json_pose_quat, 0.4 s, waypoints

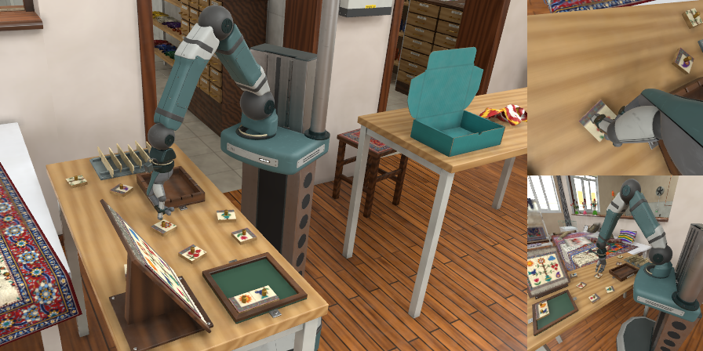R 472 -13 51, 0 60 -80, 0 -80 -60, 0, tips 51 49 116, 20 43 117, 5 41 112. Base. Camera 1399 936 864, -74 -49 -46, -58 82 5
{"arm": {"position": [0.472, -0.013, 0.051], "rotation": [0.317, -0.948, -0.002, 0.000], "gripper": 0.000, "thumb": [0.051, 0.049, 0.116], "index": [0.020, 0.043, 0.117], "middle": [0.005, 0.041, 0.112]}, "base": [0.000, 0.000, 0.000]}

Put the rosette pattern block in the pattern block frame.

{"arm": {"position": [0.472, -0.017, 0.045], "index": [0.020, 0.043, 0.118]}}
